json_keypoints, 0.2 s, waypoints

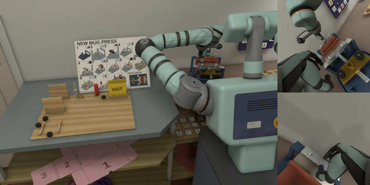R 681 -68 120, -4 7 -100, 95 -32 -6, 8, tips 14 24 91, 15 51 91, 5 38 53. L 498 43 174, 0 0 -100, -96 28 0, 19, tips 14 -18 91, 14 -61 91, 5 -36 62. Base. Camera -549 490 688, 84 -8 -54, -11 -99 -3
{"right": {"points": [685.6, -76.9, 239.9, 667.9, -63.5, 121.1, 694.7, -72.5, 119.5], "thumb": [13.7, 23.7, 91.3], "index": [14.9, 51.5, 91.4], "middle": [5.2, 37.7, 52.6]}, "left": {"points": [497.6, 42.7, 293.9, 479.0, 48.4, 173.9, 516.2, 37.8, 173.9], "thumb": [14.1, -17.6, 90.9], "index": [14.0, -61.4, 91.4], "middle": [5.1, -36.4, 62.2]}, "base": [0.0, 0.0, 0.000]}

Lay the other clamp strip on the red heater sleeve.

{"right": {"points": [694.2, -79.9, 233.9, 672.4, -65.5, 116.4, 691.2, -71.8, 113.8], "thumb": [14.9, 31.4, 87.4], "index": [15.9, 45.2, 89.0], "middle": [5.2, 37.7, 52.5]}, "left": {"points": [497.8, 42.6, 293.7, 479.2, 48.3, 173.8, 516.4, 37.6, 173.7], "thumb": [14.1, -17.7, 90.9], "index": [14.1, -61.2, 91.3], "middle": [5.1, -36.4, 62.4]}}
